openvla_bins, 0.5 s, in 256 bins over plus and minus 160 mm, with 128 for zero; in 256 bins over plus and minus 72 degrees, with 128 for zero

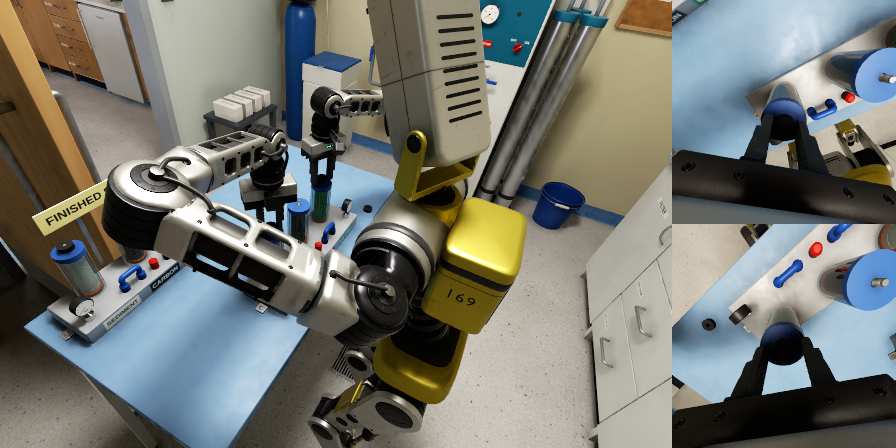R -39 -129 947, -8 75 66, -79 35 -50, 42. L -149 4 781, -8 75 65, 92 -19 34, 28. Base. Camera 717, 8 -75 -66

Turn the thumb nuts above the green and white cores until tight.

128 128 128 123 174 168 0 128 129 128 123 175 169 0 128 128 128
